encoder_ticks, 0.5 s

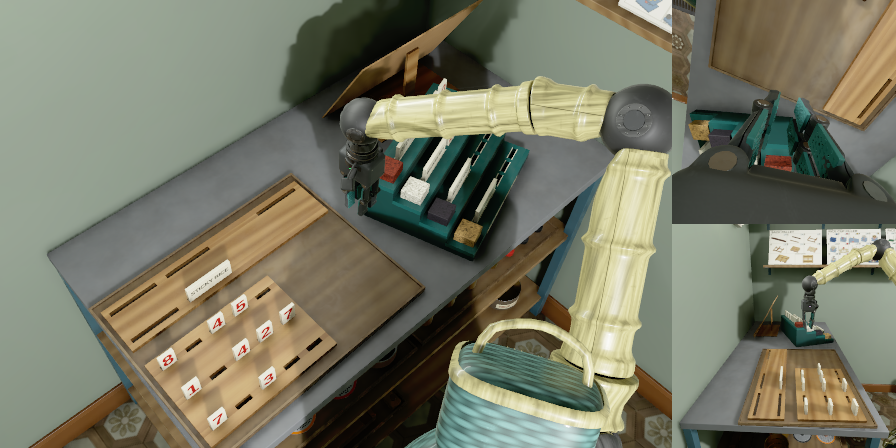R joints 149 32 30 105 -47 -65 109, 731 -238 183, 0 -1 -100, 95 31 0, 22. Torso joints 500. Base. Camera -47 294 1337, 52 -31 -80, -52 -85 0
3746,2413,2384,3248,1518,1306,3291,22,500,0,0,2048

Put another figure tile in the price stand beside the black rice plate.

3729,2328,2416,3317,1547,1397,3423,22,499,0,0,2048
